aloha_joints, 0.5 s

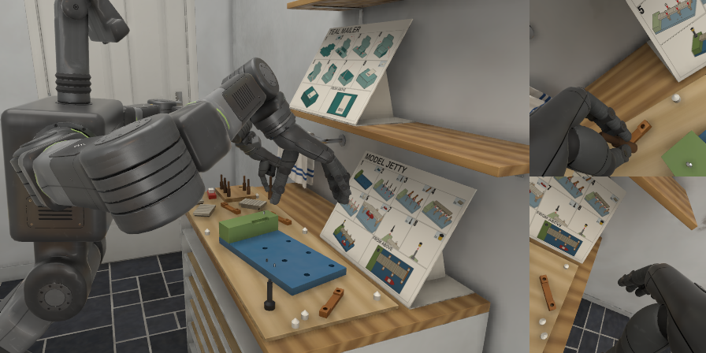R joints 115 61 -88 123 -104 84 -117, 449 -227 1053, 0 0 -100, 100 0 0, 96, tips 15 -12 123, 21 106 124, 4 106 125, -13 107 122, -28 104 102. L joints 89 70 -90 115 53 -69 66, 496 335 893, 0 0 -100, -97 -24 0, 4, tips 15 -35 124, 23 -51 125, 6 -57 125, -10 -43 56, -22 -42 51. Torso joints 246. Base. Camera 242 -919 1295, 18 95 -27, 98 -18 0
[1.552, 1.224, -1.562, 2.007, 0.921, -1.199, 1.156, 0.04, 0.015, -0.035, 0.124, 0.023, -0.051, 0.125, 0.006, -0.057, 0.125, -0.010, -0.043, 0.056, -0.022, -0.042, 0.051, 2.007, 1.066, -1.533, 2.150, -1.807, 1.467, -2.048, 1.00, 0.015, -0.012, 0.123, 0.021, 0.106, 0.124, 0.004, 0.106, 0.125, -0.013, 0.107, 0.122, -0.028, 0.104, 0.102, 0.246, 0.000, 0.000, 0.000]

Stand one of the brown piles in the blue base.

[1.482, 0.845, -1.588, 1.972, 0.775, -1.338, 1.406, 0.00, 0.015, -0.044, 0.122, 0.023, -0.048, 0.124, 0.006, -0.051, 0.122, -0.010, -0.043, 0.056, -0.021, -0.042, 0.051, 2.007, 1.066, -1.534, 2.150, -1.808, 1.466, -2.048, 1.00, 0.015, -0.012, 0.123, 0.021, 0.106, 0.124, 0.004, 0.106, 0.125, -0.013, 0.107, 0.122, -0.028, 0.104, 0.102, 0.246, 0.000, 0.000, 0.000]
